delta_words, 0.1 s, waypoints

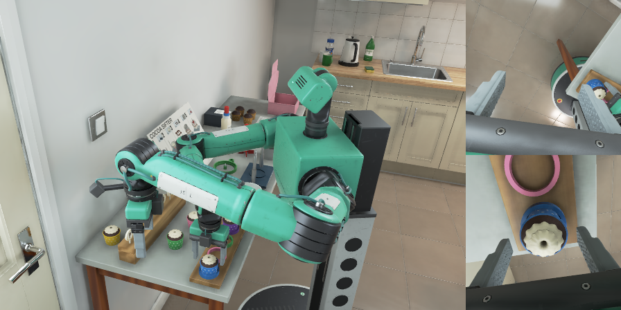R -39 852 930, 0 100 -1, 96 0 -29, 77. L -179 599 711, 0 100 0, -2 0 100, 87. Camera 930, 2 47 89, 100 -4 0

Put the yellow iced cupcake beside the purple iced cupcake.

R left 5 up 19 away 15 tipaway 0 L left 15 down 15 away 28 cw 8 close 10
